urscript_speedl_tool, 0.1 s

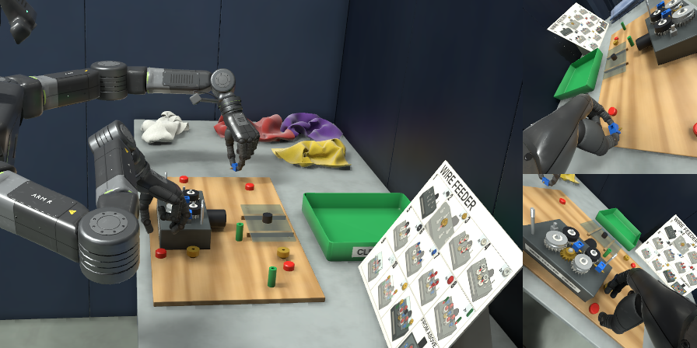R -157 679 1343, 0 100 0, 96 0 30, 35, tips 15 22 125, 23 72 125, 6 72 126, -10 40 66, -21 39 60. L -13 700 1786, 0 100 1, -62 -1 79, 6, tips 15 -32 124, 16 -61 125, 7 -44 66, -10 -41 58, -21 -40 53. Base. Camera 762, 3 38 93, 100 -8 0

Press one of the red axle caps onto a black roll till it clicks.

speedl(in_tool([0.000, 0.000, 0.000, 0.00, 0.00, 0.00]), a=5) # right
rq_move(163) # right
set_thumb([0.000, 0.000, 0.000]) # right
set_index([0.000, 0.000, 0.000]) # right
set_middle([0.000, 0.000, 0.000]) # right
set_ring([0.000, 0.000, 0.000]) # right
set_little([0.000, 0.000, 0.000]) # right
speedl(in_tool([0.187, -0.062, -0.095, 0.01, 0.01, -0.75]), a=5) # left
rq_move(255) # left
set_thumb([0.000, 0.000, 0.000]) # left
set_index([0.000, 0.000, 0.000]) # left
set_middle([0.000, 0.000, 0.000]) # left
set_ring([0.000, 0.000, 0.000]) # left
set_little([-0.001, -0.003, -0.010]) # left
set_base([0.000, 0.000, 0.00])
